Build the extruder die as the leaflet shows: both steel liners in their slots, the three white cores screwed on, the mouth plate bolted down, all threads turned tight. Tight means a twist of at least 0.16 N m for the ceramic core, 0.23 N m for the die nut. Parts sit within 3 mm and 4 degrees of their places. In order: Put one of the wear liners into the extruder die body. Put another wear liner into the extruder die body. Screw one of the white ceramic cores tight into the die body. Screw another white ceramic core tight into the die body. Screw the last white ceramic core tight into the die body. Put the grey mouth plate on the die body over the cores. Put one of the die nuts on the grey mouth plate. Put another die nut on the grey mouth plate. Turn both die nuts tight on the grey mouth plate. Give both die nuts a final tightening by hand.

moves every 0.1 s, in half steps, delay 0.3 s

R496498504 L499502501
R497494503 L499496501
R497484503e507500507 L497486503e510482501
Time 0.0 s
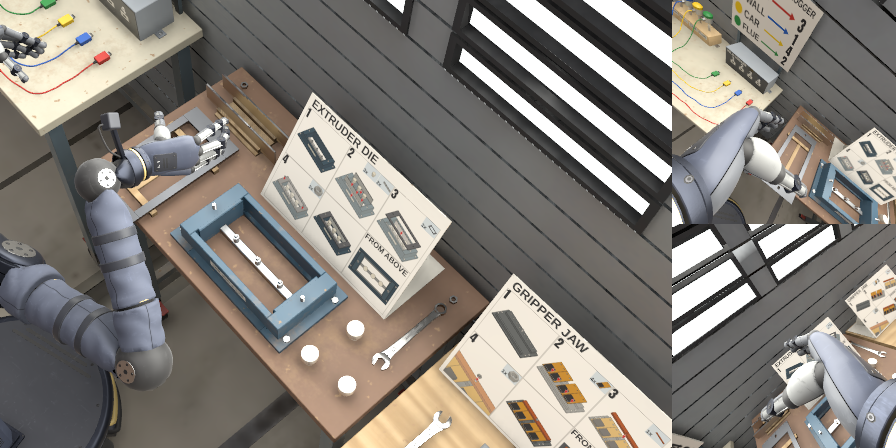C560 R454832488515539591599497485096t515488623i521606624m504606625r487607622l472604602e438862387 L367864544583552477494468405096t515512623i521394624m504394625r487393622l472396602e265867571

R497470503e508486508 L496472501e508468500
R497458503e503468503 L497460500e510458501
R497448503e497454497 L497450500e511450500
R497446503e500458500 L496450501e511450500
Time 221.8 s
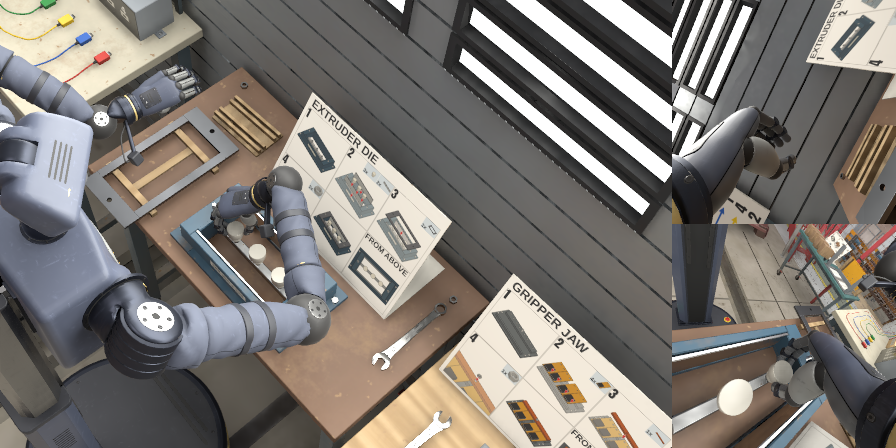C560 R469940494500600500401500515030t514524624i524569625m506569625r490540560l479540554e509887414 L441907562546558567426567494020t515471624i521436625m504436625r488435621l472434609e334856544

R501502499503558500500t506530490r500501498l500501498
R501502499503558500500
R503502500501548501500e500504492
R504500499500534500500t510530490r500502499
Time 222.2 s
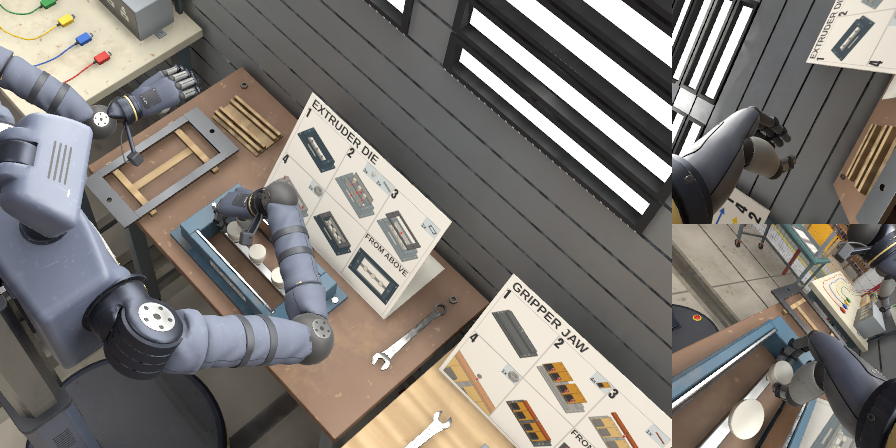C560 R469940493500600499415500553030t511524624i524568625m506569625r490541558l478541553e511890406 L441906561546558567426567494020t515471624i521436625m504436625r488435621l472434609e334856544

R506500500500524500500
R504502501500520500500t513530490m499484494
R506502500500520500500
R504500499500522500500
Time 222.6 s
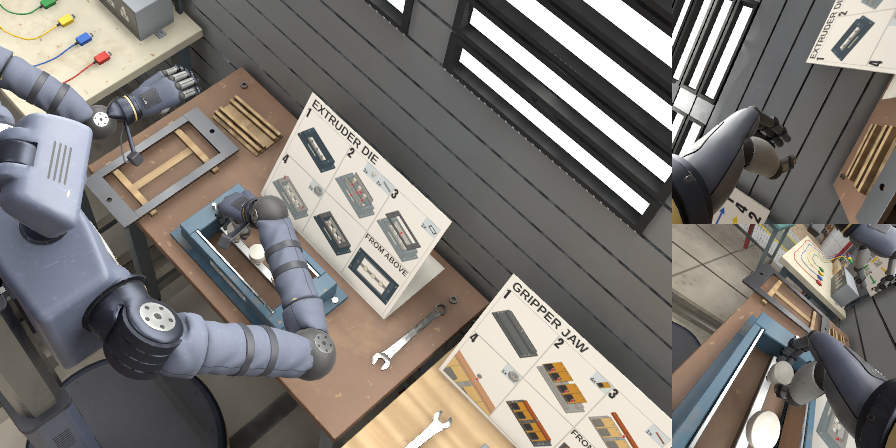C560 R468940493500600500435500576029t509525624i524567625m507570625r490542556l478542551e512891399 L441906562546558567426567494020t515471624i521436625m504436625r488435621l472434609e334856544

R506502500500522500500t514531490
R506502500500522500500t516531489m498483493
R503502497500494500500 L503500497
Rt519531489
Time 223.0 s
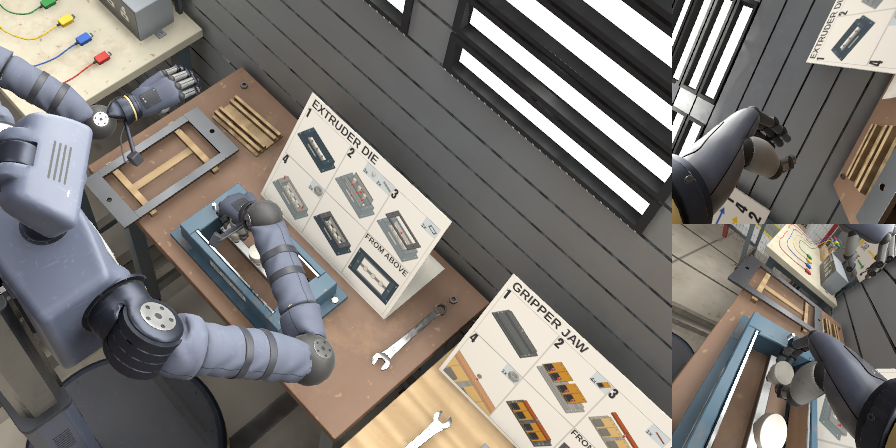C560 R468940493500600500447500584029t508525624i525567625m507570625r490543556l478542551e512892397 L441906562546558567426567494020t515471624i521436625m504436625r488435621l472434609e334856544

hold
hold
R500502497 L501500496
Rt511518496i497492498m500491497
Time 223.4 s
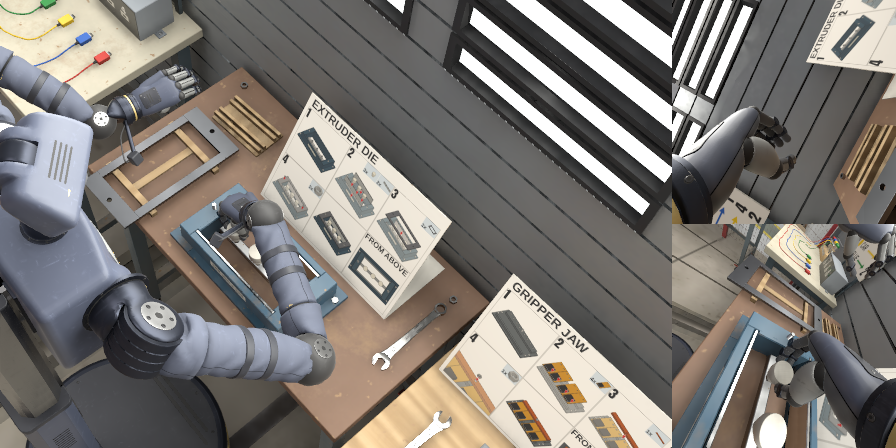C560 R469940493499600500445500583029t509525624i525567625m506569625r490543556l478542551e512892397 L441906562546558567426567494020t515471624i521436625m504436625r488435621l472434609e334856544

R503502497500506500500t501502500i500499500m500499500
Rt500499500i500501500m500501500
R503502497501504499500t501498500i500503500m500502500
Rt501497500i500504500m500503500
R503502497500502500500t502492500i500507500m500507500r500499502l500499501
Rt504493500i499508500m500508500r500498504l500499504
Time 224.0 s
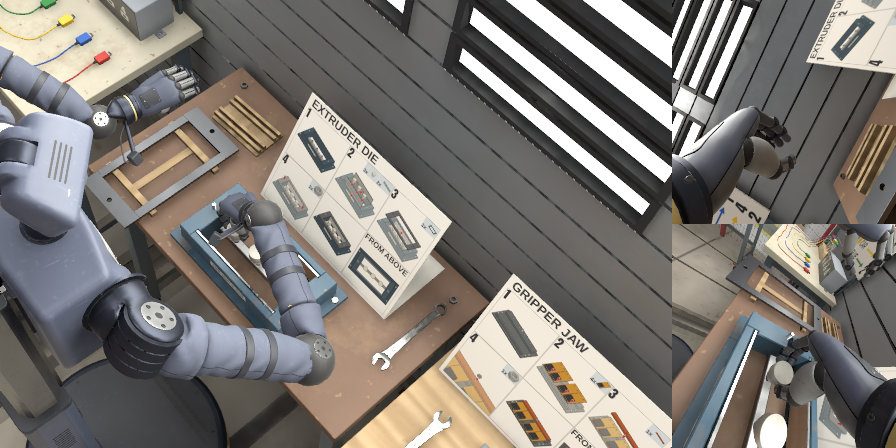C560 R469940493499600500446500584032t508523624i525568625m506571625r490543556l478542551e512892396 L441906562546558567426567494020t515471624i521436625m504436625r488435621l472434609e334856544

Rt504495500i499505500m500504500r500499503l501497504
R501502499t504499500r500499506l501499505
R501496499i499500500
R503476497l500500503
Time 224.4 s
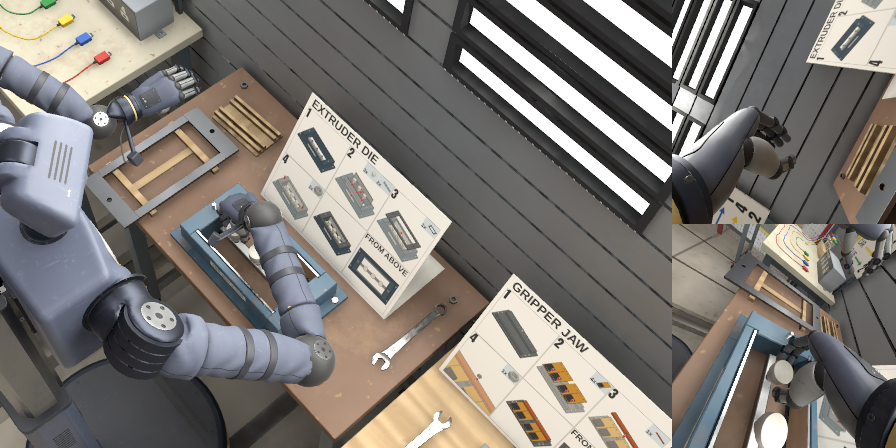C560 R469940493500600500448500585045t511517624i525576625m506577625r490542557l478541552e512892396 L441906562546558567426567494020t515471624i521436625m504436625r488435621l472434609e334856544

R510456493501502499500r500500502
R528450480506508494500r500500502l500500502
R548456466508516489500
R567462451517528480500r500500502
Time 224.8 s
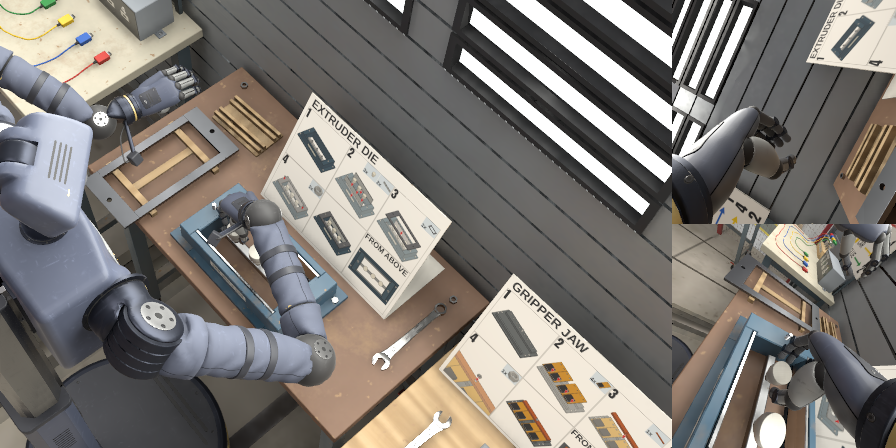C560 R469937493500600500448500585047t514516624i524578625m506578625r490541563l478540557e512891396 L441906562546558567426567494020t515471624i521436625m504436625r488435621l472434609e334856544

R578468442524538473500r500499501l501500501
R585470438525540472500
R588472438524540473500
R588476438523540472500
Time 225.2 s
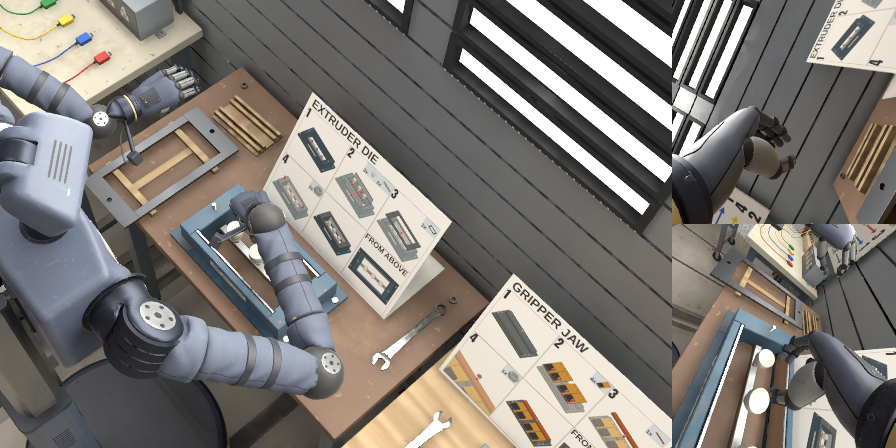C560 R478927487510599507459498591047t514516624i524578625m506578625r490541565l478539559e516887385 L441907562546558567426567494020t515471624i521436625m504436625r488435621l472434609e334856544

R591478438524540473500
R592476436531536477500
R592476436538532479500
R592478436540532477500
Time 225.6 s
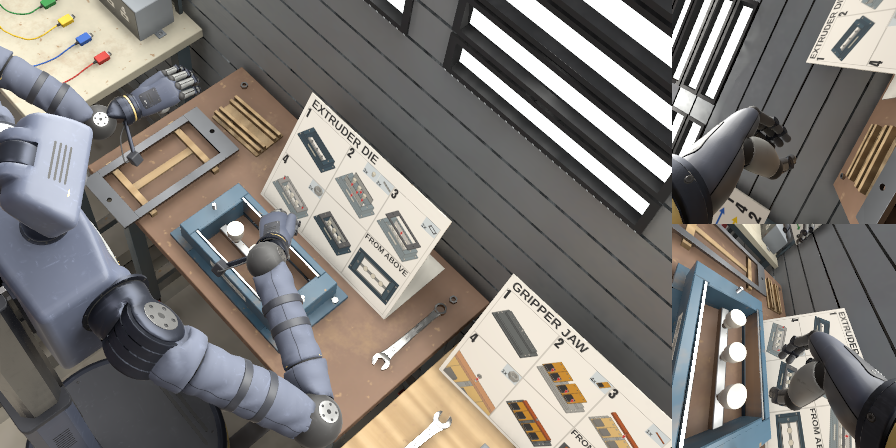C560 R498920474534592518486486598047t514516624i524578625m506578625r490540566l479539560e514884363 L441906562546558567426567494020t515471624i521436625m504436625r488435621l472434609e334856544

R592480436538532479500e468494445
R592480436538532479500e469498458
R586482442537530480500e472508469
R569488451531524483500
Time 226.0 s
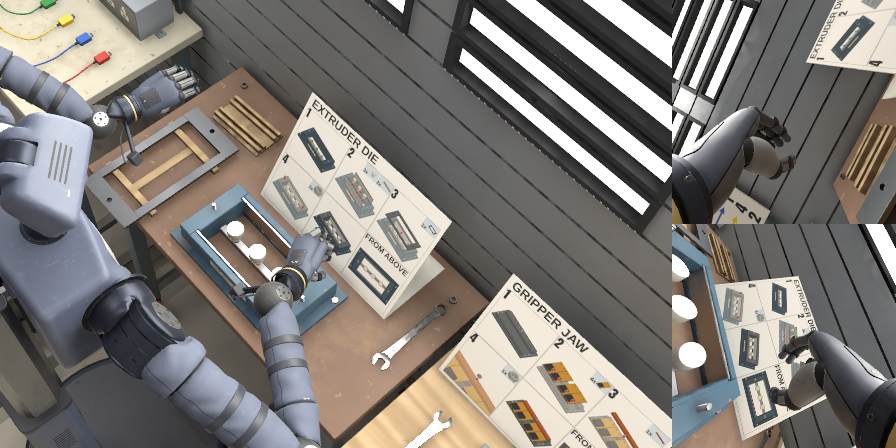C560 R518913462555578530506461592047t514516624i524578625m506578625r490540566l479539560e506879343 L441906561546558567426567494020t515471624i521436625m504436625r488435621l472434609e334856544

R551492463523518489500
R528498480511510494500
hold
R504504496
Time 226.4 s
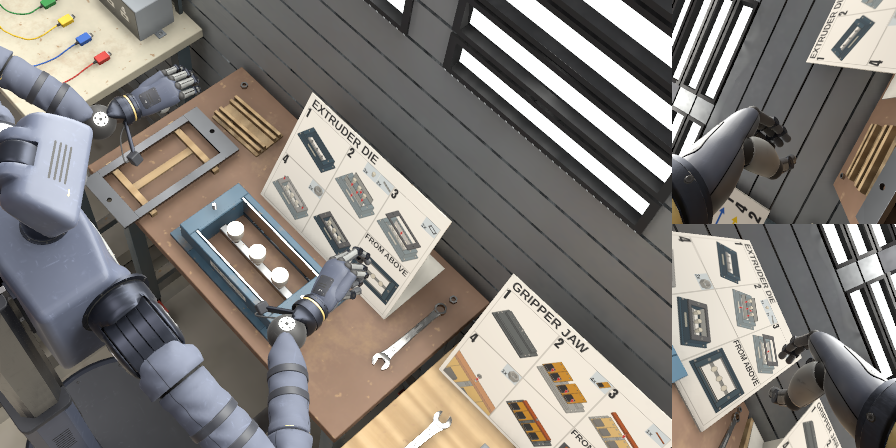C560 R536907450571561535516437576047t514516624i524578625m506578625r490540566l479539560e500875333 L441906562546558567426567494020t515471624i521436625m504436625r488435621l472434609e333856544

hold
B500500502
B500500512
B500500528
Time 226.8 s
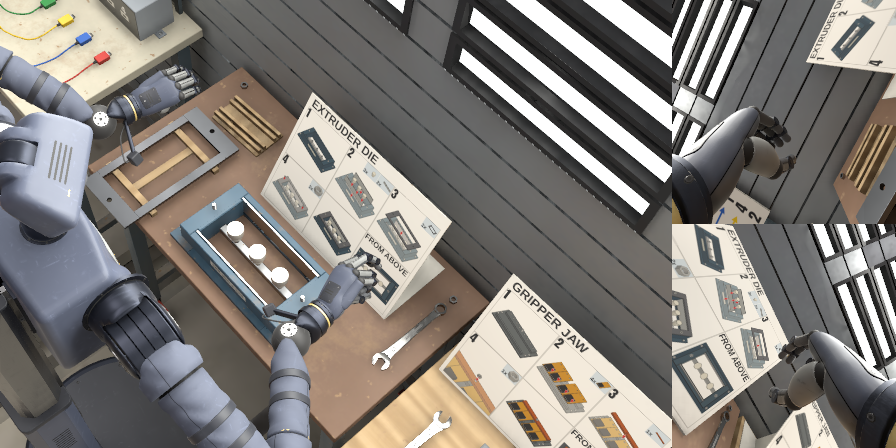C560 R539906448574558535518433572047t514516624i524578625m506578625r490540566l479539560e499876332 L441906562546558567426567494020t515471624i521436625m504436625r488435621l472434609e333856544

R500504497 B500500544
R500504500 L497502500 B500500556
R500504500 B500500565
B500500568
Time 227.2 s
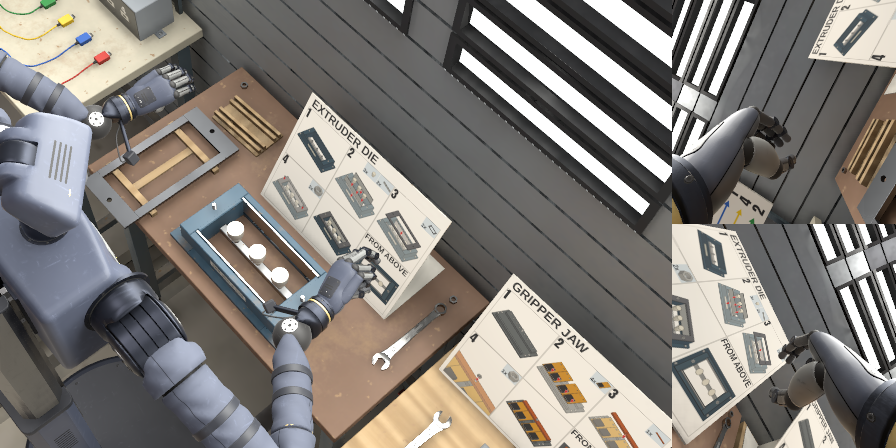C560 R538906453572558538515433573047t514516624i524578625m506578625r490540566l479539560e502876336 L436906563544558569426567491020t515471624i521436625m504436625r488435621l472434609e329856541

B500500565
R500502494 B500500557
B500500547
B501500532
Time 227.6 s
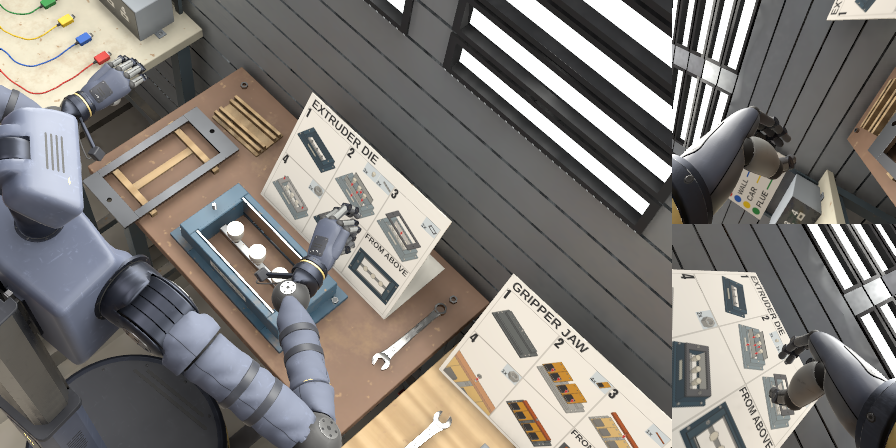C560 R527907483563558552500433575047t514516624i524578625m506578625r490540566l479539560e518877364 L404907569528558577430567475020t515471624i521436625m504436625r488435621l472434609e301856522

L489500500 B501500515
R492498497 L492502500
R497500494
L504498493
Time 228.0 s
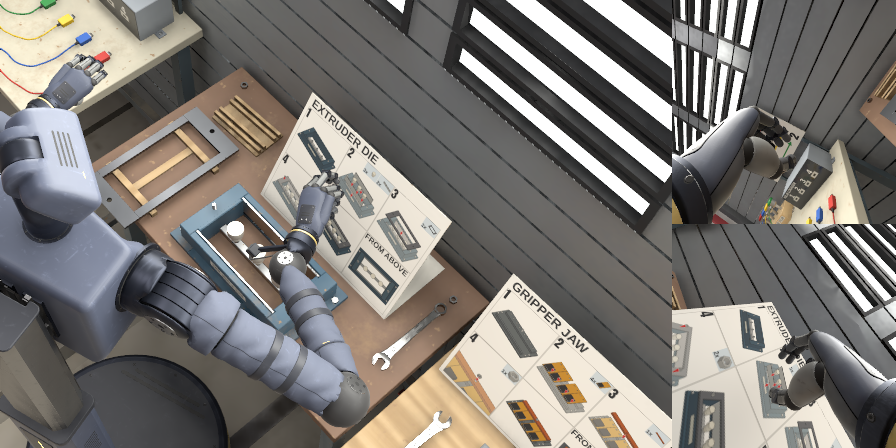C560 R520907498556558559491433574047t514516624i524578625m506578625r490540566l479539560e523877376 L387906568519557580433567468020t515471624i521436625m504436625r488435621l472434609e290855511

hold
hold
hold
L496502499
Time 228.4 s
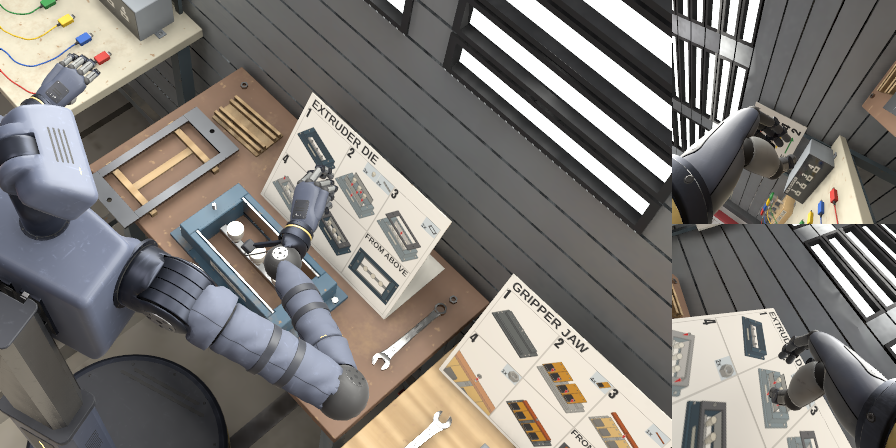C560 R517906499556558560490433574047t514516624i524578625m506578625r490540566l479539560e523877377 L385906569518558580434567467020t515471624i521436625m504436625r488435621l472434609e289855510

hold
hold
hold
Rt501499501i500503501
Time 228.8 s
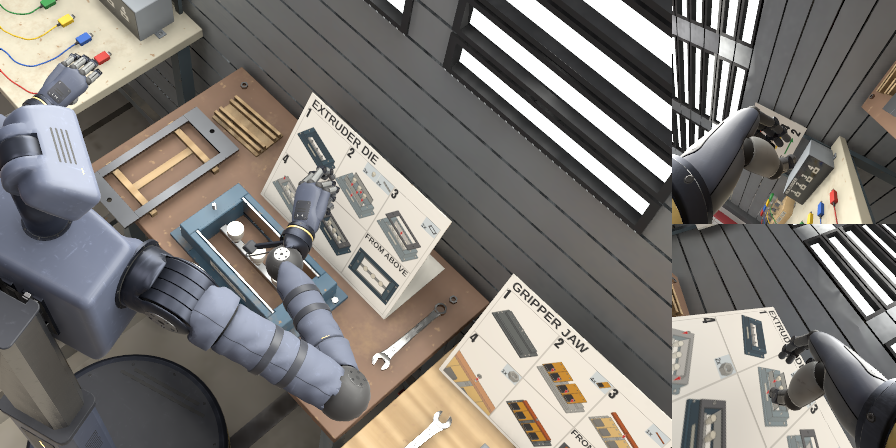C560 R518906499556558560490433574047t514516624i524578625m506578625r490540566l479539560e523877377 L385907569518558580434567467020t515471624i521436625m504436625r488435621l472434609e289855510

Rt500491502i500511502m500506501r500497508l500498503
Rt500481501i498519501m499517501r499505533l501497519
Rt500476498i497520499m499524500r496538554l498517543
Rt501481497i498517497m498522499r499559547l493553543
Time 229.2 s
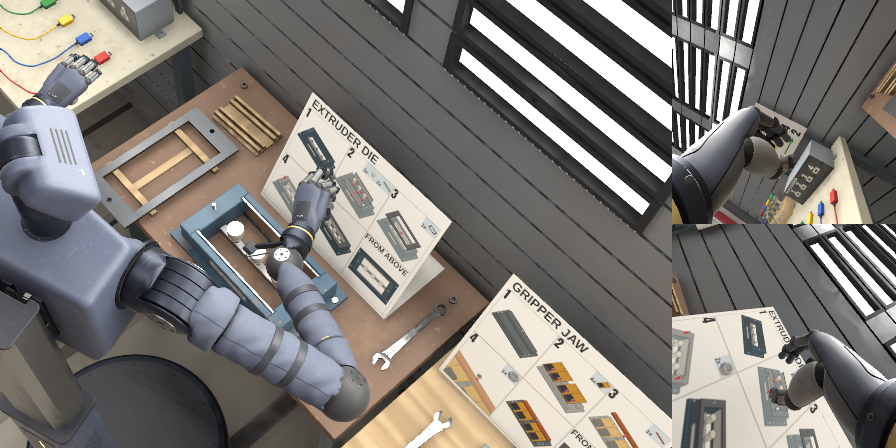C560 R518907499556558560490433574048t515515624i524578625m506578625r490540566l479539560e523877377 L385906569518558580434567467020t515471624i521436625m504436625r488435621l472434609e289855510

Rr500560522l490564523
Rr498531503l495545502
Rr499516498l499522493
hold
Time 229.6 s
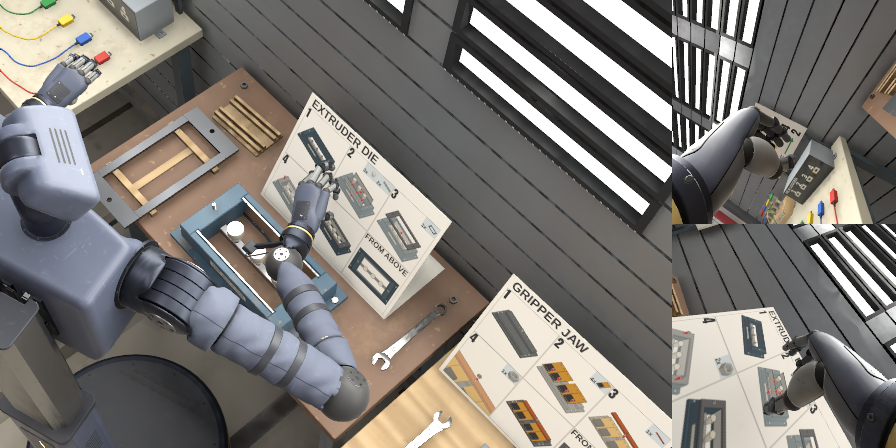C560 R518907499556558560490433574094t515492624i521601626m505601626r490570620l477554603e523877377 L385906569518558580434567467020t515471624i521436625m504436625r488435621l472434609e289855510

hold
R499504499500500503500
R496510504497502506500
R492518511496502510500
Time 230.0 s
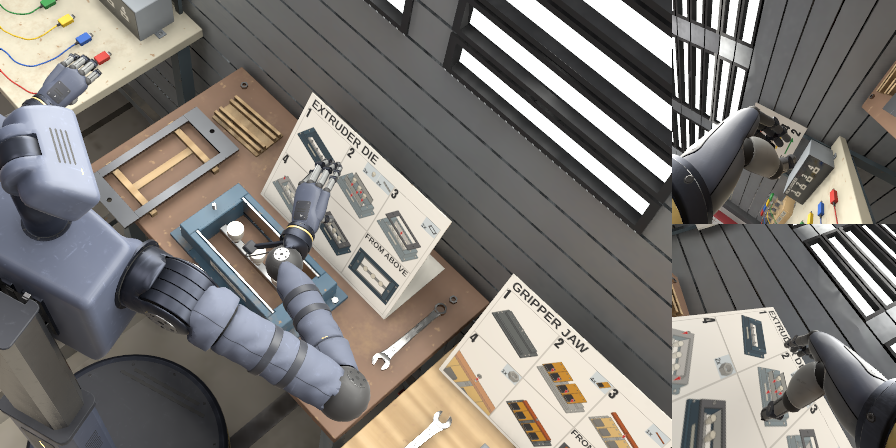C560 R518907499556558560490433574096t515488623i521605624m504606625r488605622l472603603e523877377 L385906569518558580434567467020t515471624i521436625m504436625r488435621l472434609e289855510

R487526518494502514500
R479530527490502518500e499534544
R466534534486500523500e499536555
R452536542486496525500e496538566
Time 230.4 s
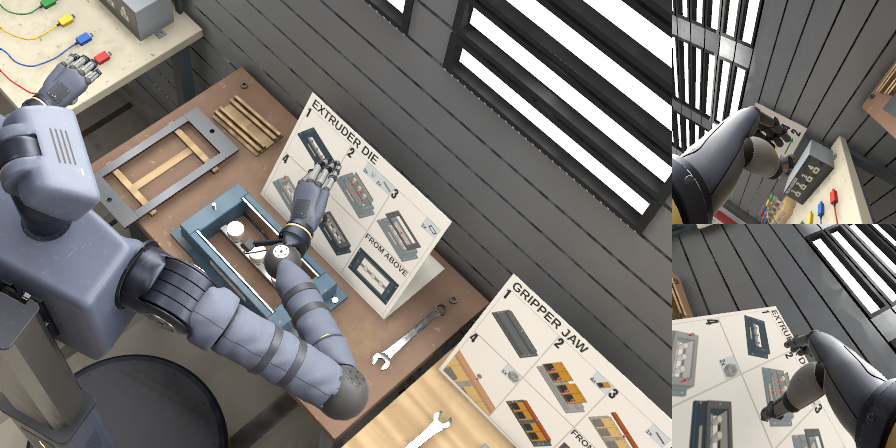C560 R517909501554561558494434575096t515488623i521605624m504606625r488607622l472604602e522880379 L385906569518558580434567467020t515471624i521436625m504436625r488435621l472434609e289855510

R435538551482492527500e494538576
R417534555479486527500e494534588
R398528556477480525500e494526599
R383520555476472524500e493518606
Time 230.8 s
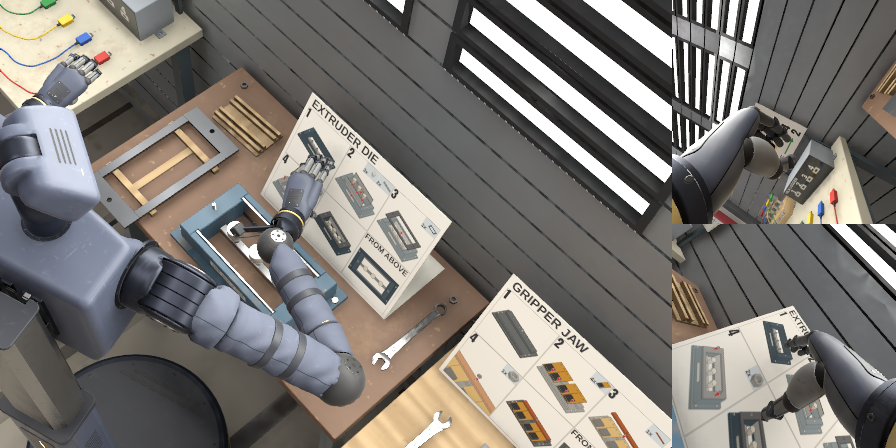C560 R509916508542574552504441581096t515488623i521605624m504606625r488607622l472604602e522887388 L385906569518558580434567467020t515471624i521436625m504436625r488435621l472434609e289855510

R371510549473466521500e491506610
R364502539473462518500e489494613
R361494528473458513500e486482613
R364490514475454508500e483474610
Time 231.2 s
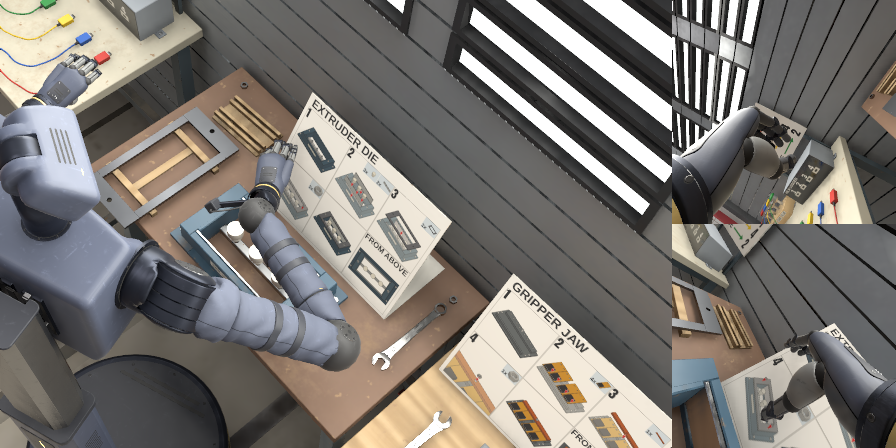C560 R487923521520588542501457590096t515488623i521605624m504606625r488607622l472604602e520893408 L385906569518558580434567467020t515471624i521436625m504436625r488435621l472434609e289855510

R373486503476454504500e482466603
R385484490477456500500e480458596
R400484482479460499500e480454585
R417486479480464497500e479456572
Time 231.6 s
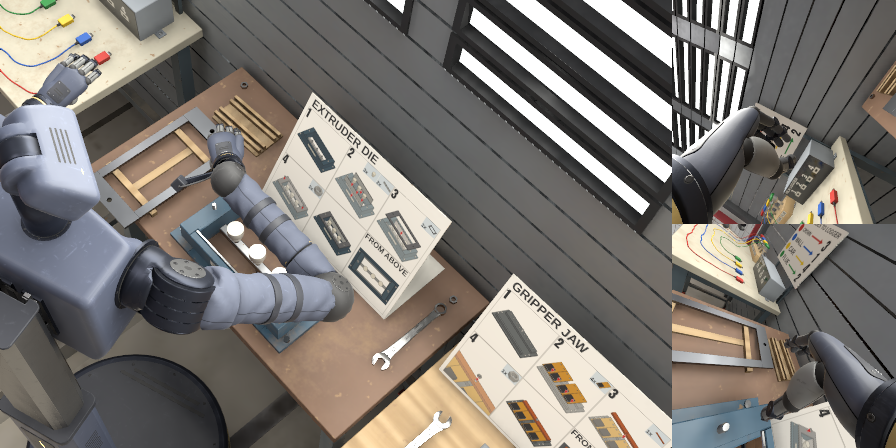C560 R456923527501597526475475593096t515488623i521605624m504606625r488607622l472604602e517890432 L385906569518558580434567467020t515471624i521436625m504436625r488435621l472434609e289855510

R434488476483468494500e480456562
R449490477486472494500e483464548
R463492480490478496500e484474535
R476496484493486499500e491480523
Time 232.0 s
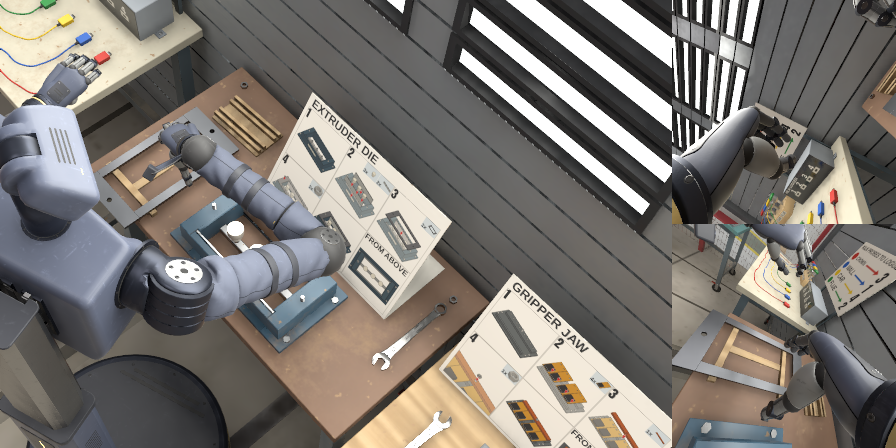C560 R434919524497600509447491584096t515488623i521605624m504606625r488607622l472604602e513881450 L385906569518558580434567467020t515471624i521436625m504436625r488435621l472434609e289855510

R489500489496494499500
hold
hold
R500500497
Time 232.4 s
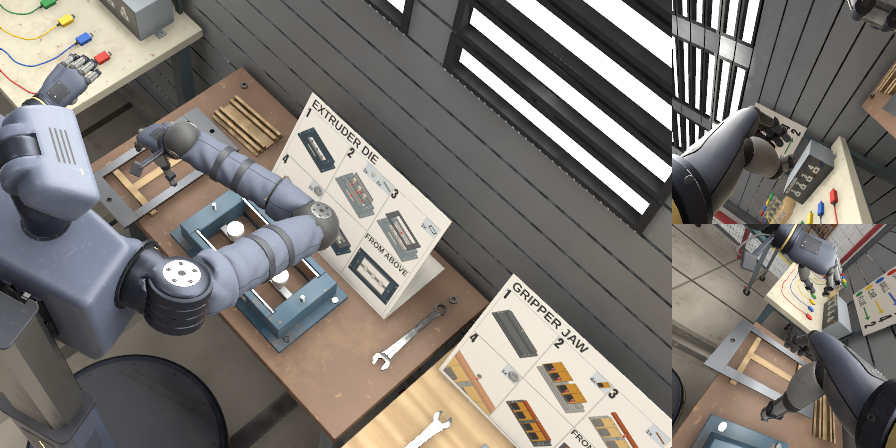C560 R425918520500600501433500574096t515488623i521605624m504606625r488607622l472604602e510874459 L385907569518558580434567467020t515471624i521436625m504436625r488435621l472434609e289855510

hold
hold
R499500496
hold
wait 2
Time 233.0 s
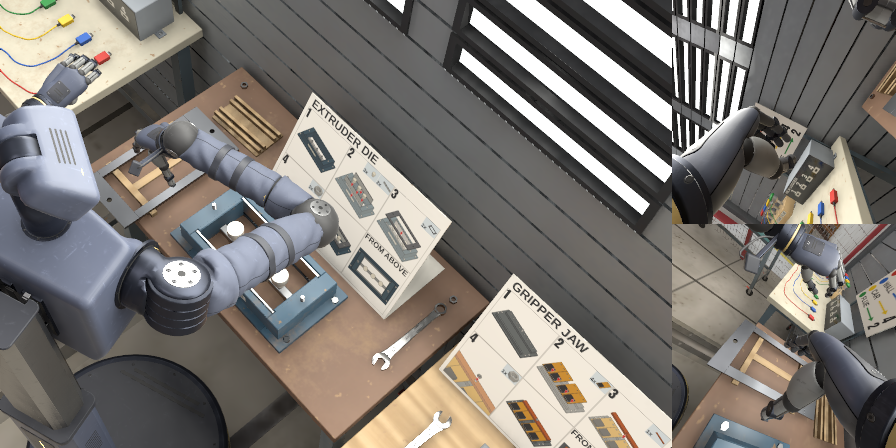C560 R425917520500600500433500574096t515488623i521605624m504606625r488607622l472604602e509874459 L385906569518558580434567467020t515471624i521436625m504436625r488435621l472434609e289855510

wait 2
Le503512500
hold
Le501520496
hold
Le497522492
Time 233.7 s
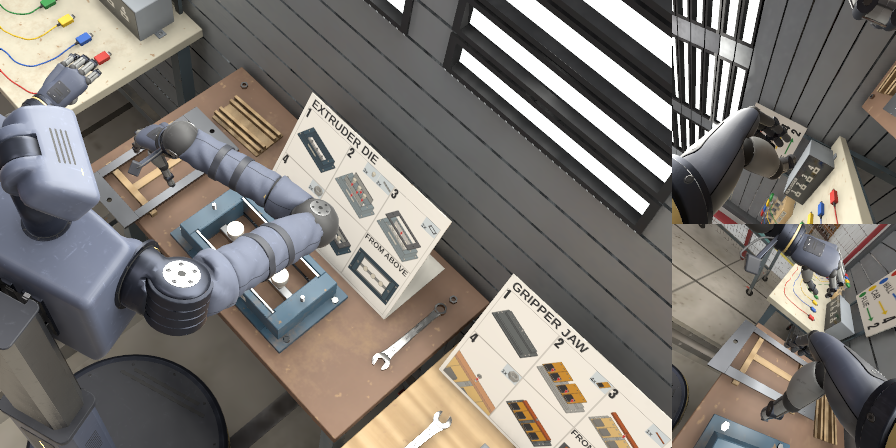C560 R425917520500600500433500574096t515488623i521605624m504606625r488607622l472604602e509874459 L385906569518557580434567467020t515471624i521436625m504436625r488435621l472434609e289856510

hold
Le500520494
Le500526492
Le499526490
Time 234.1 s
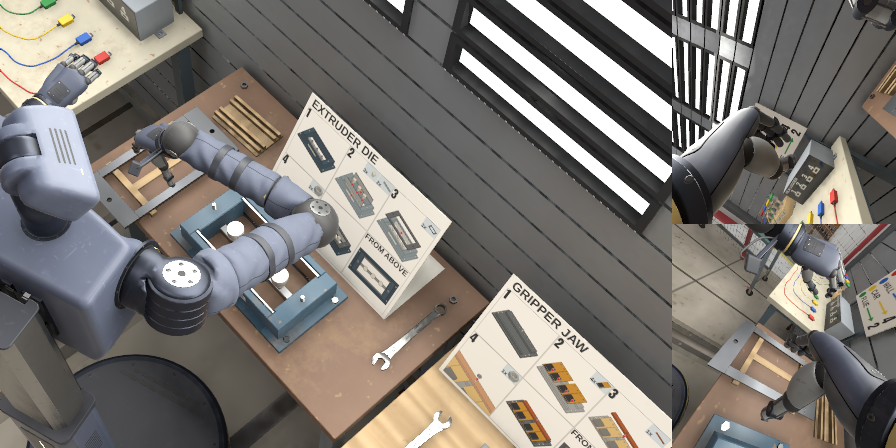C560 R425917520500600500433500574096t515488623i521605624m504606625r488607622l472604602e509874459 L385906569518558580434567467020t515471624i521436625m504436625r488435621l472434609e288859507

Le500524492
Le500528489
Le500532486
Le500532486
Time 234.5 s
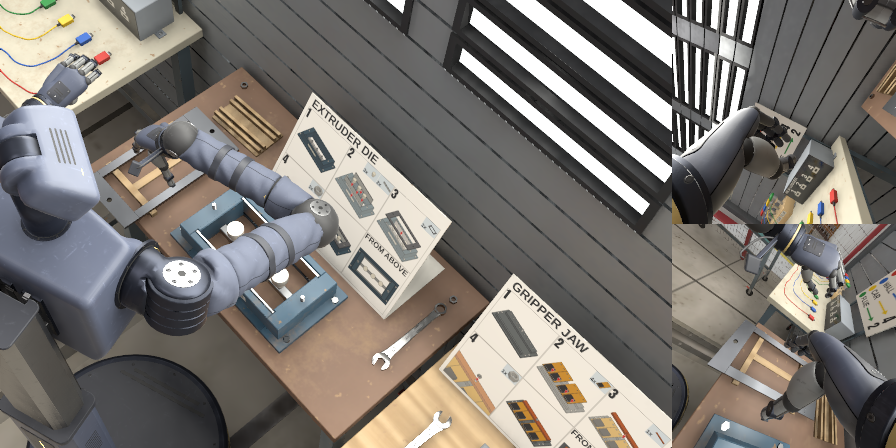C560 R425917520500600500433500574096t515488623i521605624m504606625r488607622l472604602e509874459 L385907569518558580434567467020t515471624i521436625m504436625r488435621l472434609e287862505

Le500536483
Le501542479
Le501544476
Le504548473
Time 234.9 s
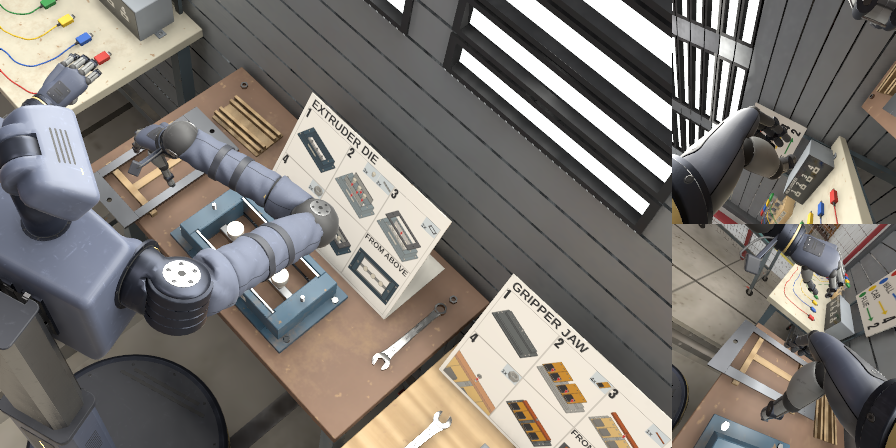C560 R425917520500600500433500574096t515488623i521605624m504606625r488607622l472604602e509874459 L385906569518558580434567467020t515471624i521436625m504436625r488435621l472434609e286866502

Le506554469
Le509558466
Le513558465
Le516558465
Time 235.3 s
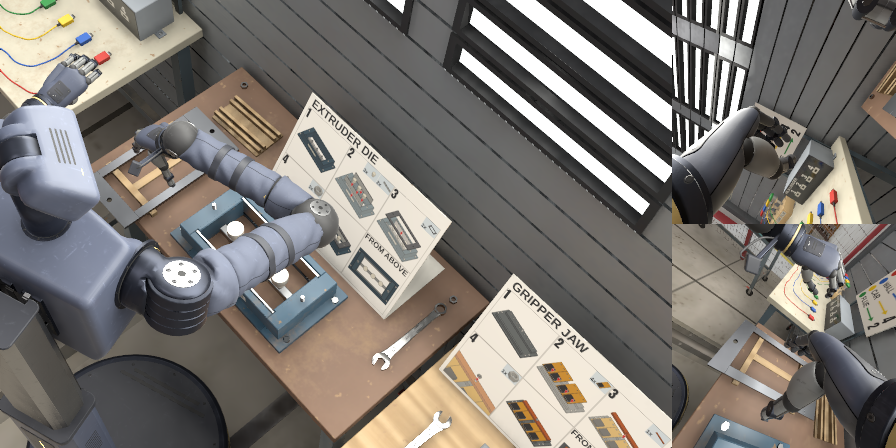C560 R425917520500600500433500574096t515488623i521605624m504606625r488607622l472604602e509874459 L385906569518558580434567467020t515471624i521436625m504436625r488435621l472434609e285873497

Le520558466
Le523556469
Le525550472
Le527546473
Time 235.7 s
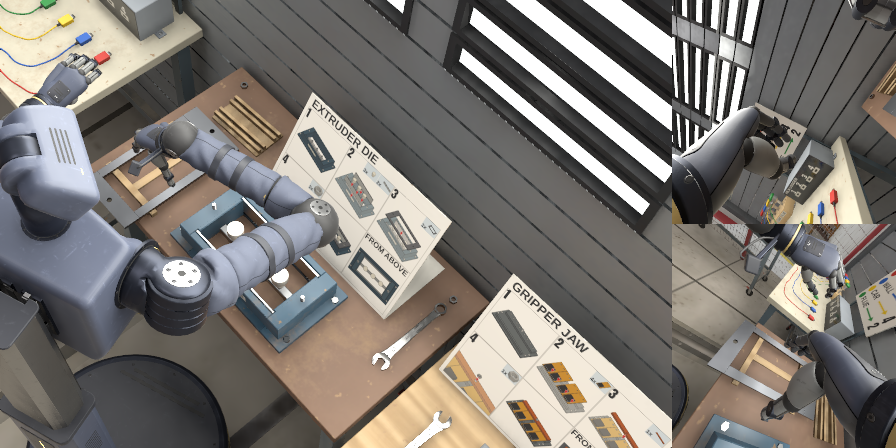C560 R425917520500600500433500574096t515488623i521605624m504606625r488607622l472604602e509874459 L385906569518558580434567467020t515471624i521436625m504436625r488435621l472434609e287887486

Le528544477
R500506497t500511502i500492501m500495500r500495500l500497502 L504504496499504504500t500505500i500495500m500495500r500495500l501494500e518524496
R500522497t500518502i500485501m500488500r500488500l500491504 L520512494490518518500t500506500i500494500m500494500r500494500e487456561
R500538497i500486501l500491504 L534520494483532531500e469392619
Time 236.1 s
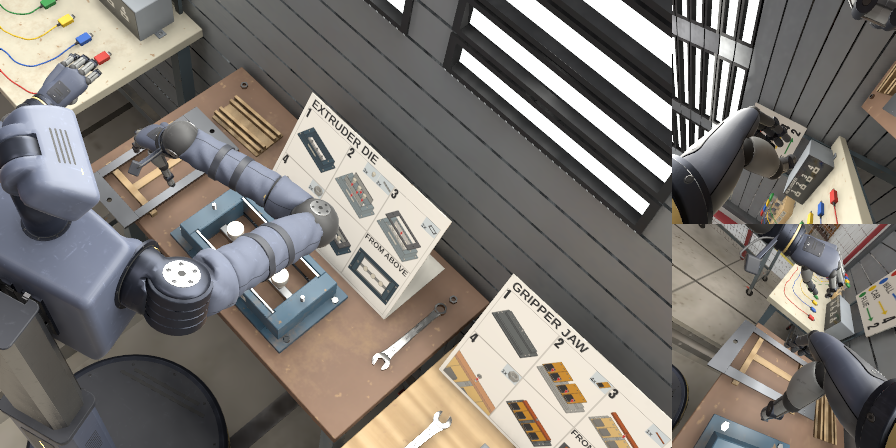C560 R425917520500600500433500574096t515488623i521605624m504606625r488607622l472604602e509874459 L385906569518558580434567467020t515471624i521436625m504436625r488435621l472434609e290895479

R500552497t499512500i500489500m500488500r500490499l500493503 L531526497482534535500l500498500e482382623
R501558496501498501500t499511500i500489500m500488500r500489500l500492503 L527524499483532534500e501404600
R501552496t500512500i500489500m500488500r500489500l501485503 L525520494482530533500e517430582
R501544493t500512500i500489500m500488500r500488500l501483502 L527520493482530533500e528458568
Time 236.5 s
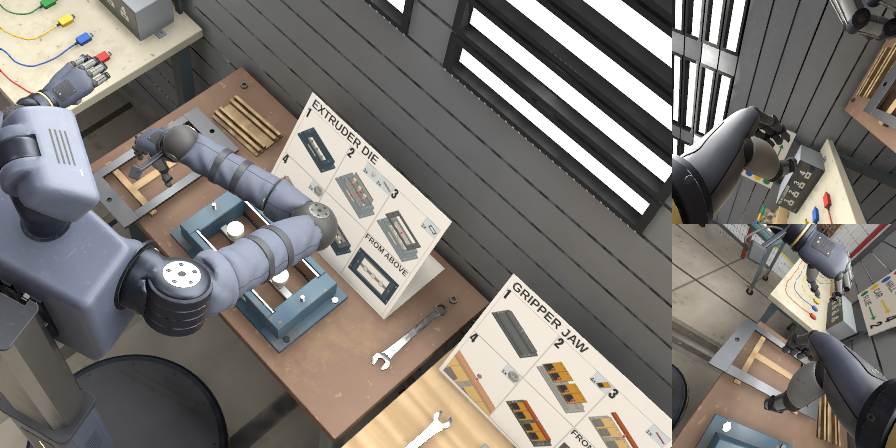C560 R425921520500600500433500574076t516503625i521592626m504596625r488596622l472596606e509876458 L390909568521565573422556472031t515476624i521430625m504430625r488430621l473428609e288887489

R500536494t500510500i500488500m500488500r500488500l500487500 L527520493483530531500e538478561
R500534497t500507500i500495500m500488500r500488500l500492500 L531524494480534531500e548492559
R499534499t500502500i500495500m500494500r500495500l500496500 L537526494479540533500
R500530497i500497500m500499500r500495500 L544526493477546531500
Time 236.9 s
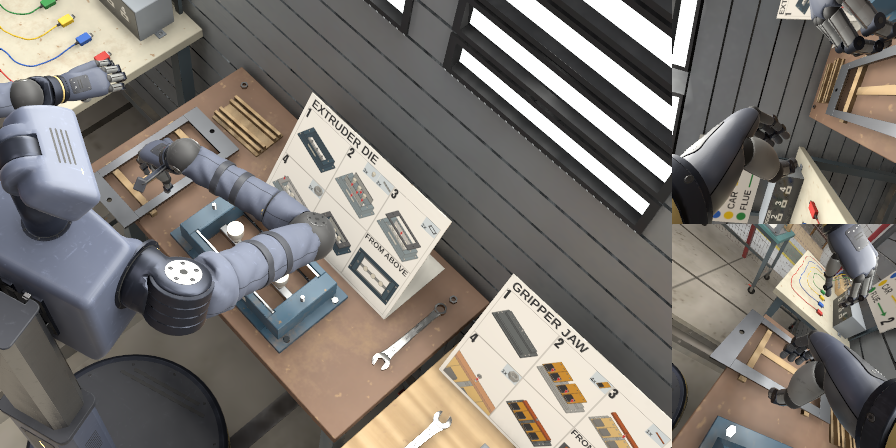C560 R425932519500600500432500573050t515516625i521579626m504582626r488584622l473581610e508881456 L396914567517579559406531486032t515477624i521430625m504430625r488429621l473427609e290871506

Rt501508498i500493499m500498499 L545528492473550527500
Rt500501500i500499500m500498500 L547528493470554521500
R500500497 L547528493470558518500
L544530493472558520500
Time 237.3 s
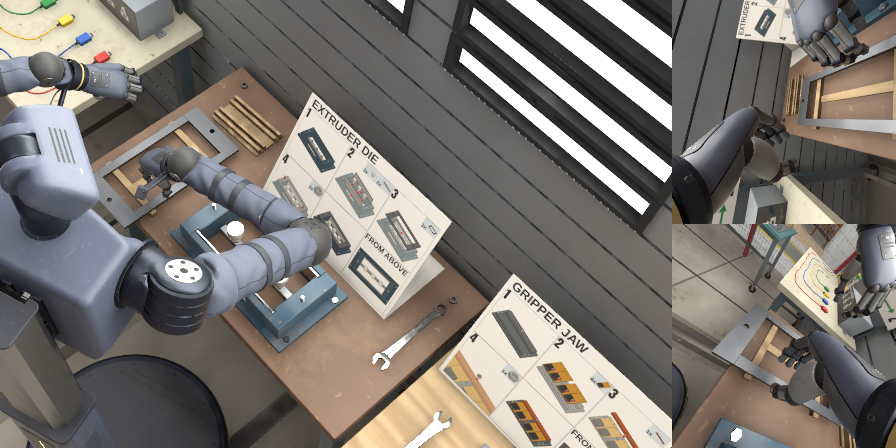C560 R424939519500600500432500573035t515522625i521571626m504572626r488573622l473573609e507885455 L403921567511590542401507511032t515477624i521430625m504430625r488429621l473427609e301870518

Rt500499500 L540528494470556521500
L535530496473550518500
L531534494482536513500
L524538493489522508500
